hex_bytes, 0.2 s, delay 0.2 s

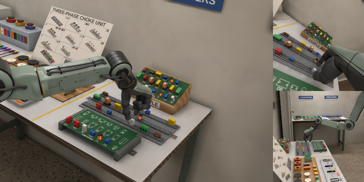R 52 562 938, 2 100 2, 65 -3 76, 13, tips 19 33 149, 20 79 150, 8 53 89, -13 48 80. Base. Camera 628, 5 45 89, 99 -12 0

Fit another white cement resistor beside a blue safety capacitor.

801809812800800800E19800800800800800800800800800800800800800800800
